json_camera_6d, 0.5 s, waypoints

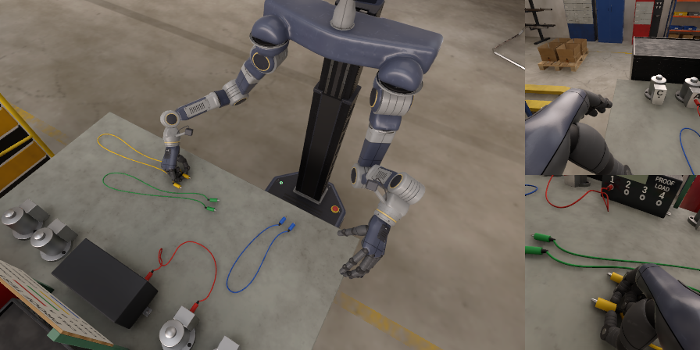R -316 9 1232, 37 67 65, -43 74 -52, 2, tips 18 34 106, 19 58 108, 6 43 73, -10 40 65, -22 39 59. L 221 210 831, -64 48 60, 9 -73 68, 96, tips 15 12 123, 21 -106 124, 4 -106 125, -13 -107 122, -28 -104 102. Base. Camera 1838, 1 -57 -82
{"right": {"position": [-0.316, 0.009, 1.232], "rotation": [0.823, 0.092, -0.561, -0.435, 0.738, -0.516], "gripper": 0.002, "thumb": [0.018, 0.034, 0.106], "index": [0.019, 0.058, 0.108], "middle": [0.006, 0.043, 0.073], "ring": [-0.010, 0.040, 0.065], "little": [-0.022, 0.039, 0.059]}, "left": {"position": [0.221, 0.210, 0.831], "rotation": [-0.763, -0.485, -0.426, 0.086, -0.731, 0.677], "gripper": 0.096, "thumb": [0.015, 0.012, 0.123], "index": [0.021, -0.106, 0.124], "middle": [0.004, -0.106, 0.125], "ring": [-0.013, -0.107, 0.122], "little": [-0.028, -0.104, 0.102]}, "base": [0.000, 0.000, 0.000]}

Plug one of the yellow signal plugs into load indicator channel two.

{"right": {"position": [-0.319, -0.001, 1.214], "rotation": [0.808, 0.117, -0.578, -0.465, 0.728, -0.503], "gripper": 0.000, "thumb": [0.020, 0.052, 0.095], "index": [0.022, 0.039, 0.096], "middle": [0.006, 0.043, 0.068], "ring": [-0.010, 0.040, 0.060], "little": [-0.020, 0.039, 0.055]}, "left": {"position": [0.221, 0.210, 0.831], "rotation": [-0.764, -0.485, -0.426, 0.086, -0.731, 0.676], "gripper": 0.096, "thumb": [0.015, 0.012, 0.123], "index": [0.021, -0.106, 0.124], "middle": [0.004, -0.106, 0.125], "ring": [-0.013, -0.107, 0.122], "little": [-0.028, -0.104, 0.102]}, "base": [0.000, 0.000, 0.000]}
